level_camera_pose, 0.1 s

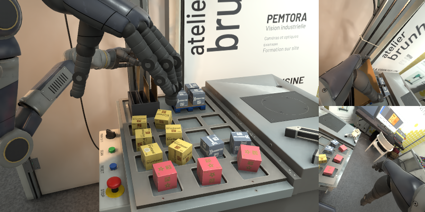R -48 117 286, 0 100 0, 100 0 -4, 96, tips 15 -12 123, 21 106 124, 4 106 125, -13 107 122, -28 104 102. L -71 241 867, 94 30 17, 18 0 -98, 96, tips 15 16 120, 21 -115 119, 4 -112 122, -13 -114 117, -28 -107 101. Base. Camera 1157, -1 44 90, 100 2 0
R488529322500600500600500496096t500500500i500500500m500500500r500500500l500500500 L482560467594530517518500402096t500500500i500500500m500500500r500500500l500500500 B500500500

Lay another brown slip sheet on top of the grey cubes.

L486555467591541501501500400096t500494502i500508504r500501500
